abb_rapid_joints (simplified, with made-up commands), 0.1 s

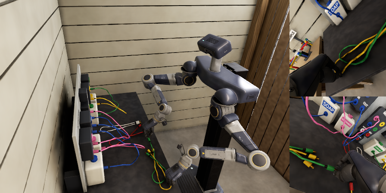R joints 24 75 -113 111 30 -81 106, 420 -44 52, 0 2 -100, 100 -7 0, 0, tips 15 39 124, 17 55 126, 7 45 63, -10 43 56, -22 42 51. L joints 98 63 -121 118 19 -54 47, 385 323 17, -1 10 -99, -100 -7 0, 0, tips 16 -42 125, 17 -53 126, 6 -45 63, -10 -43 56, -22 -42 51. Torso joints 600. Base. Camera 733 996 1014, -23 -83 -51, -97 25 2
T_ROB_R: MoveAbsJ [24.0,75.0,-113.2,111.0,29.7,-81.3,105.8], v10, fine, tool0;
T_ROB_R: g_MoveTo 0.0;
T_ROB_R: Set_thumb [14.5,39.4,124.0];
T_ROB_R: Set_index [17.3,55.1,125.6];
T_ROB_R: Set_middle [6.6,44.8,62.5];
T_ROB_R: Set_ring [-10.1,43.2,55.6];
T_ROB_R: Set_little [-21.9,42.0,50.8];
T_ROB_L: MoveAbsJ [97.7,62.7,-121.4,117.7,19.2,-54.1,47.2], v10, fine, tool0;
T_ROB_L: g_MoveTo 0.0;
T_ROB_L: Set_thumb [15.8,-42.2,125.3];
T_ROB_L: Set_index [17.0,-52.6,126.0];
T_ROB_L: Set_middle [6.3,-44.9,62.8];
T_ROB_L: Set_ring [-10.0,-43.0,55.9];
T_ROB_L: Set_little [-21.8,-41.5,51.1];
Set_torso [599.9];
Set_base [0.0,0.0,0.0];

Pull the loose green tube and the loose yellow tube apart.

T_ROB_R: MoveAbsJ [29.5,77.7,-111.4,115.3,31.5,-80.2,103.4], v300, fine, tool0;
T_ROB_R: Set_thumb [17.1,60.6,115.1];
T_ROB_R: Set_index [20.1,33.1,115.5];
T_ROB_R: Set_middle [6.5,44.8,62.4];
T_ROB_R: Set_ring [-10.2,43.5,55.4];
T_ROB_R: Set_little [-21.6,42.0,50.8];
T_ROB_L: MoveAbsJ [97.7,62.6,-121.7,117.4,19.1,-54.0,47.3], v20, fine, tool0;
T_ROB_L: Set_thumb [17.2,-62.4,117.5];
T_ROB_L: Set_index [20.1,-31.8,117.2];
T_ROB_L: Set_middle [6.3,-44.7,62.9];
T_ROB_L: Set_ring [-10.1,-43.3,55.8];
T_ROB_L: Set_little [-21.4,-41.3,51.5];
